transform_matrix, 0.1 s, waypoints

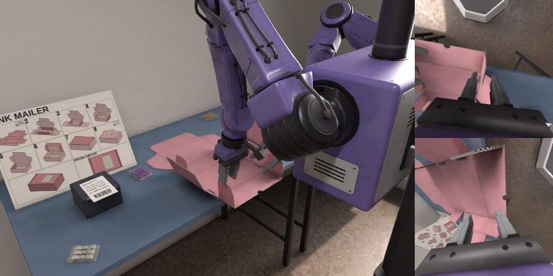R 369 -16 102, 48 33 -81, -86 4 -50, 50. L 376 121 107, 16 1 -99, -1 100 0, 30. Base. Camera -206 669 650, 69 -56 -46, -64 -76 -3
right matrix: 0.131 -0.865 0.485 0.369 -0.943 0.042 0.330 -0.016 -0.306 -0.500 -0.810 0.102; gripper: 0.050
left matrix: -0.987 -0.012 0.163 0.376 -0.011 1.000 0.005 0.121 -0.163 0.003 -0.987 0.107; gripper: 0.030
base: 0.000 0.000 0.000

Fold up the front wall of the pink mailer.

right matrix: 0.186 -0.850 0.493 0.364 -0.937 -0.003 0.348 -0.013 -0.294 -0.527 -0.797 0.096
left matrix: -0.986 -0.011 0.164 0.376 -0.011 1.000 0.005 0.121 -0.164 0.003 -0.987 0.108
